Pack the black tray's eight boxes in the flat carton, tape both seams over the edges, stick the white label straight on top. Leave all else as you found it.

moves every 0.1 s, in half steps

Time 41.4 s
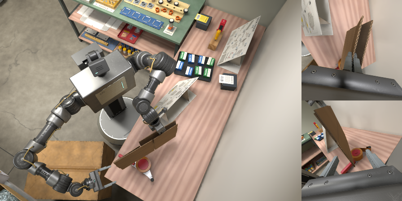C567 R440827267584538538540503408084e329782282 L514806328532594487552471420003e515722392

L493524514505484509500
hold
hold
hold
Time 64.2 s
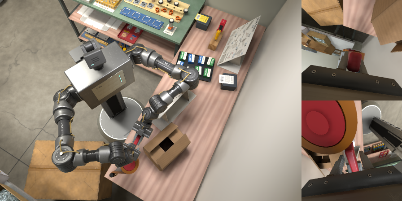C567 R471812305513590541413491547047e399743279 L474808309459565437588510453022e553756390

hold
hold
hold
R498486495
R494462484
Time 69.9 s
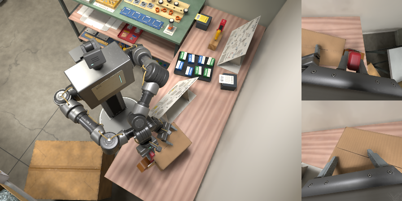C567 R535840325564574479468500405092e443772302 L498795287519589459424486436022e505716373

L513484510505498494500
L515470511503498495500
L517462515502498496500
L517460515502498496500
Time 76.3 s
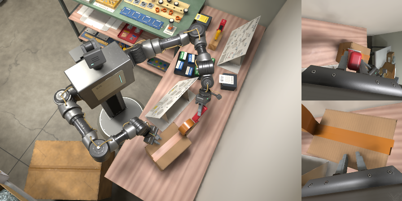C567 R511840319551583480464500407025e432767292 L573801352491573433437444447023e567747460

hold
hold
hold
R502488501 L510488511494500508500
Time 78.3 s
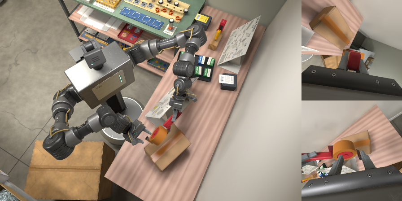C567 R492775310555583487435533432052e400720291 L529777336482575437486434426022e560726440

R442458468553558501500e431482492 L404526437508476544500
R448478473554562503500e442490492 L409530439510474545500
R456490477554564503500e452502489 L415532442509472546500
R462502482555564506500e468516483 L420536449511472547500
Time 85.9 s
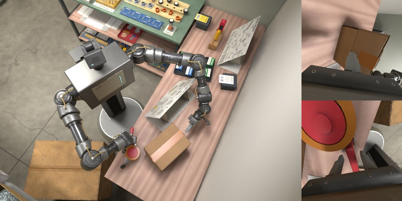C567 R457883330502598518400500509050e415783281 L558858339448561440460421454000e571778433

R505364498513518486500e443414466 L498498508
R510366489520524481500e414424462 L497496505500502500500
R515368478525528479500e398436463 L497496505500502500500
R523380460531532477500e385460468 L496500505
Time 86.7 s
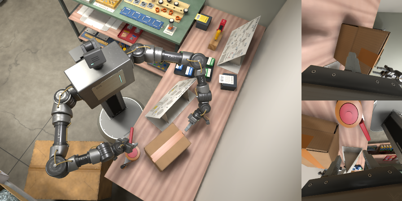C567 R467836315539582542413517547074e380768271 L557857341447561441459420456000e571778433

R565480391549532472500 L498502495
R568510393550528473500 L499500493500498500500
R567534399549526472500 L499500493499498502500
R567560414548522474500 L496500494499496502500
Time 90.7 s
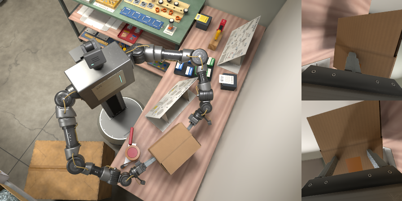C567 R502837291582498557494599513090e388809280 L556840334448560439460420455000e571769433

R515508516449492458500 L494506490
R515514516450490461500 L494510490
R516518517450490461500 L494514493
R517520515449490463500 L494516493
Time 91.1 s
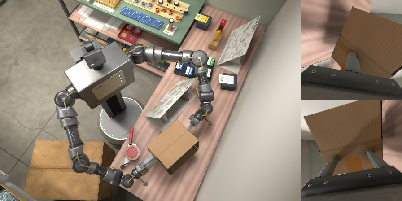C567 R503840292578496563520596482090e394810281 L557842334447560440460420455000e571770432

R516522517446490464500 L494518493497504501500
R516522514446490465500 L493520492
R516528514444492465500 L494524490
R514530513443492466500 L494526490
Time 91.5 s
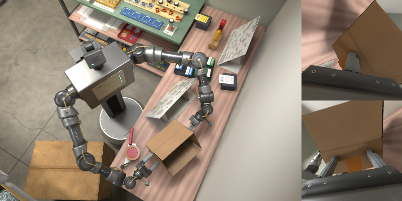C567 R504844292573500568543577453090e401810284 L558847334447560440459420456000e570773431

R516532514443494466500 L495526491
R516532512444494469500 L493526492
R516536514442496468500 L494530493498504504500
R516536512441496470500 L493532492
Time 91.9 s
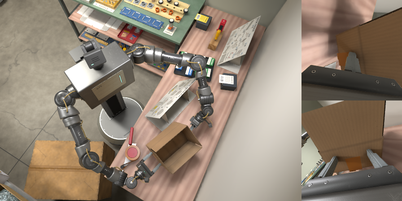C567 R505850293572510569559546433090e406810285 L560853334446560441459420456000e570776429

R516538512441498470500 L493534492
R515540509443500471500 L491536491
R515548511448502473500 L491540491
R515554511456502477500e524508516 L491546491
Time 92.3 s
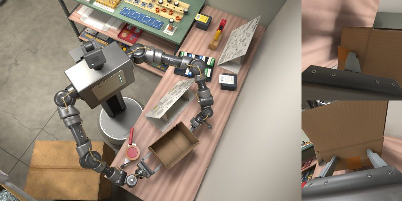C567 R506857293573519566565513425090e408808285 L561859334446560441459420456000e569781426

R515558509471502486500 L489548490
R514556509 L486548491
R514548509 L486544491
R511536510 L486538491
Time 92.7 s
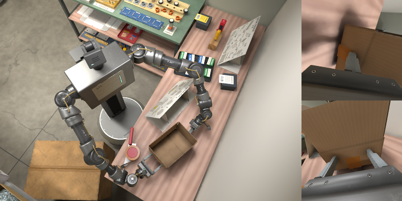C567 R506868293574523563565500424090e412815291 L561869334446560441459420456000e568788423

R513530510 L486534491
R511526510 L487532494
R505518503 L492522498
R495506496 L502508505
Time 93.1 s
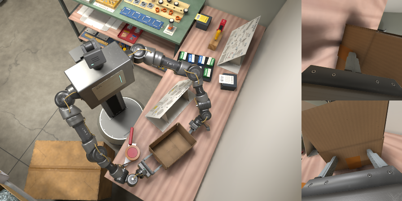C567 R506872293574523563565500424090e413820295 L561874334445559441460419457000e566792422

R481492484 L517490515
R468482474 L530480525500502500500
R472482476 L527480522
hold
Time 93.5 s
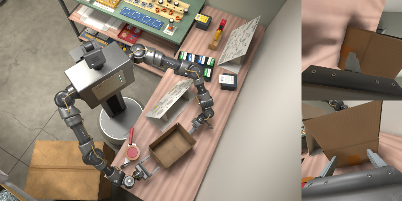C567 R501870290575523562564500423090e409817291 L565871338445559441459419457000e567791423

hold
hold
hold
hold
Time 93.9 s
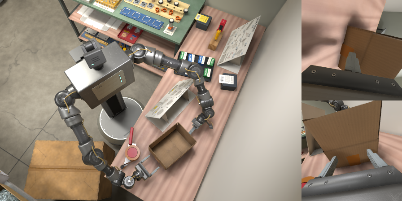C567 R502870290575523562564500423090e409817290 L565872338444559441459419457000e567791424

hold
R497498501
L498500499
hold
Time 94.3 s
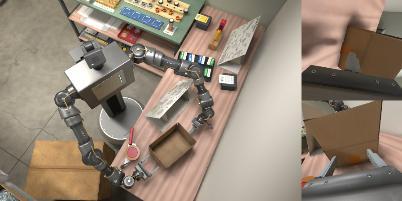C567 R501870290575523562564500423090e408817290 L565872338444559441459419457000e567791424

hold
hold
L521458525500506487500
L543422554499512473500
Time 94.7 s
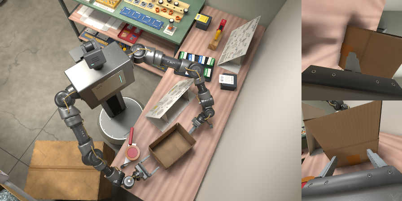C567 R501870290575523563564500423090e408817290 L566870339445560442458420458000e568789424

L566408591499518455500e523390584
L568432618501524447500e517414596
L572452638503528446500e509438604
L570466646507526452500e501452602
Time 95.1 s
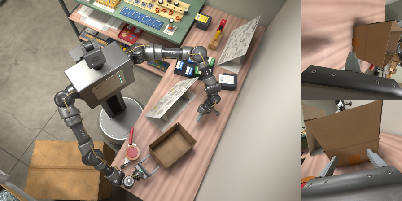C567 R501869290575523563564500423090e408817290 L578856358459575448430437466000e571772441

L567476649508524460500e495470599
L565482652510522465529e491476593
L563488653511522468500e488490587
R500500500 L560494654512522470540e485494579
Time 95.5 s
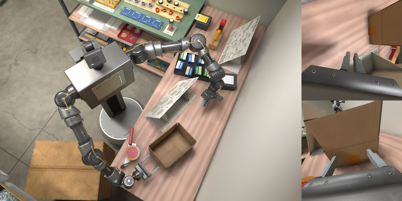C567 R501869290575523563564500423090e408817290 L593852389473587458411461476019e570767460

L557500655513522473540e483504574
L556504657515522474538
L553510660516522475500
L547514659517524477500
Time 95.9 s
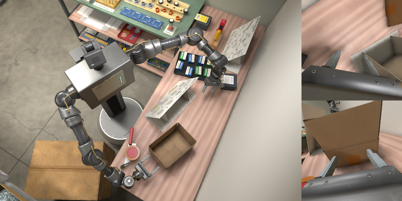C567 R501870290575523563564500423090e408817290 L603853418483593468403478486064e567767473

L543520662519526478500
L541526661521528479500
L535536660523530480500
L526546660525534481500
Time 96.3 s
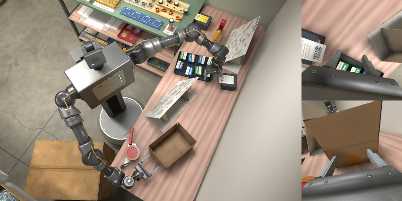C567 R501870290575523563564500423090e408817290 L610858444491598481400491500064e564769482

L514560657529540481500
L505564644530542483500
L500546598523530489500
L500522547
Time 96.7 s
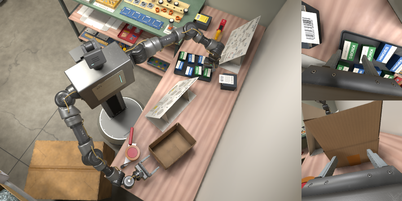C567 R501870290575523562564500423090e408817290 L612868470499600499403499524064e560773489

hold
hold
hold
L504528497
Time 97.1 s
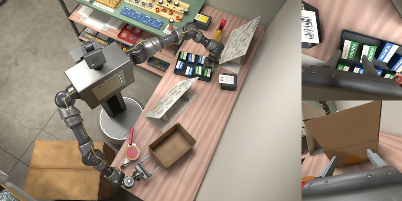C567 R501870290575523563564500423090e408817290 L612869471500600500403500525064e560773489

L505556494500502500500
L504572495e516526466
L502564496e511532476
L500548500
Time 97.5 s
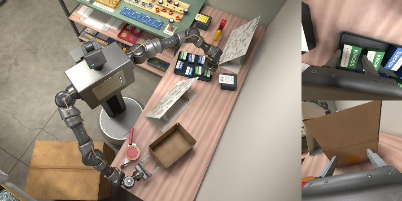C567 R501870289575523562564500423090e408817290 L613881470499600500403499526064e563777484

L498530499
L500514500
L500506500
hold
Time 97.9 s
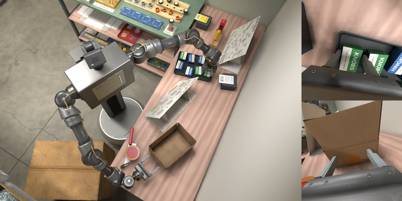C567 R501870290575523562564500423090e408817290 L613884470500600500403500526064e563779482

L500500500500500500484
hold
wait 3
L498498499500500500495
hold
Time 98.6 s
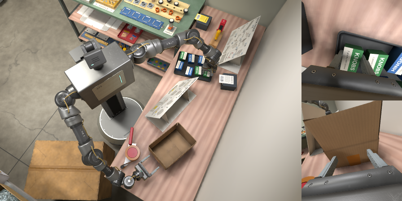C567 R501870290575523563564500423090e408817290 L613884470499600500403500526051e563779482

hold
hold
L505448494498500499500
L512398484495498496500
L530370459489494490500
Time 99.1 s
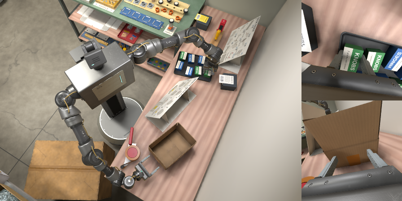C567 R502870290575523563564500423090e408817290 L614876469501600499403501525051e562776485

L544374435484490488500
L555384411480486486500
L557392398480484486500
L544398388480482486500
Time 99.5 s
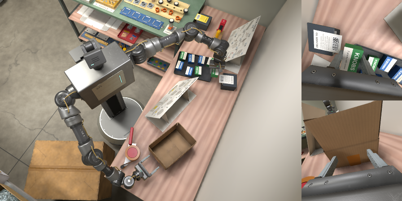C567 R501870290575523563564500423090e408817290 L623854454510599487402512517051e562771486

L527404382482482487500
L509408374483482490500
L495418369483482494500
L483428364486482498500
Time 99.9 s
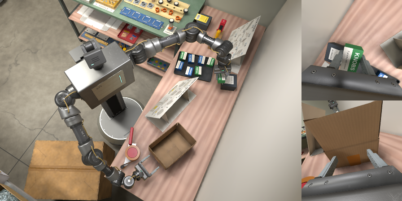C567 R501869290575523563564500423090e408817290 L626839434518596479402519505051e564767481

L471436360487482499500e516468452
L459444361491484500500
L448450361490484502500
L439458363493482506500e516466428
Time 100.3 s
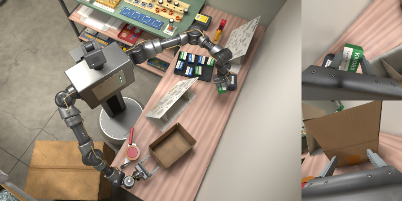C567 R501870290575523563564500423090e408817290 L619826405521594474402519491051e567762470

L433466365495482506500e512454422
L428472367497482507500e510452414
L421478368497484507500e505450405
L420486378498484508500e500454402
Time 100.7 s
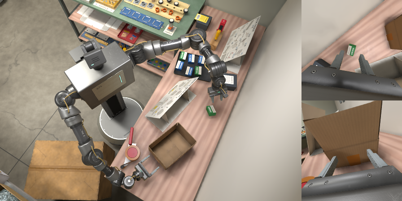C567 R501870290575523562564500423090e408817290 L605820380520594473403515479046e569753454

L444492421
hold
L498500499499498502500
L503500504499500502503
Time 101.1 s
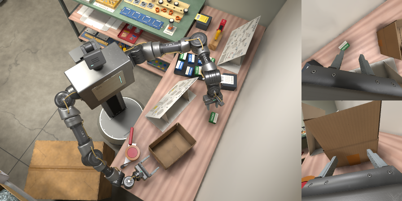C567 R501870289575523563564500423090e408817289 L598819369519595474404513475046e569749446

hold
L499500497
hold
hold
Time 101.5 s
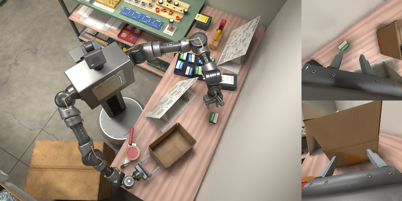C567 R501870289575523563564500423090e408817289 L598819369519595474404512475049e569749445

hold
L522546506494466504500
L540592508490434506528
L554630512491418509500
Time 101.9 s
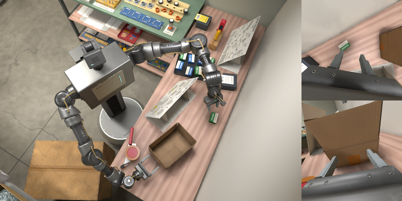C567 R501869290575523562564500423090e408817289 L601827370521595475410509457049e570754445

L555632510494424508540
L551634509496432505534
L549636510495434502500
L546634511494436499500e501574452
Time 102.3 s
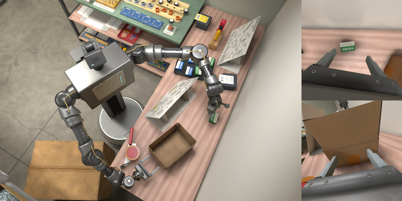C567 R501870290575523562564500423090e408817289 L612852372527595483439503421091e571767437

L543626512490440498500
L530586507493460497500
hold
hold
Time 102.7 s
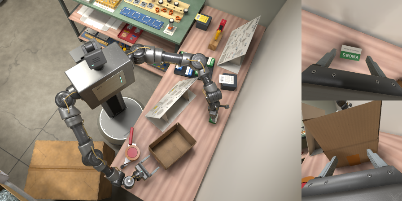C567 R502870289575523562564500423090e408817289 L618870373532594488464500407091e570777431

hold
L499498502500500500500
L500518500
L499546502
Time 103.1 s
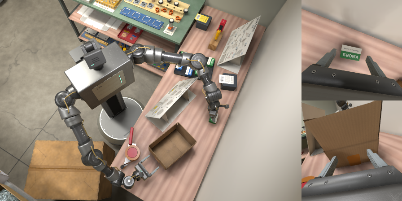C567 R501870290575523563564500423090e408817289 L617869373532594488464500407091e570778431

L496566500
L497566501
L498554499
L500540500
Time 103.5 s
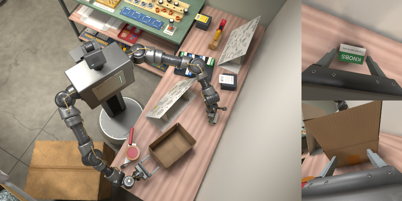C567 R501870290575523562564500423090e408817289 L617881373532594488464500407091e569785428

L498524499
hold
hold
hold
L500500500500498500484
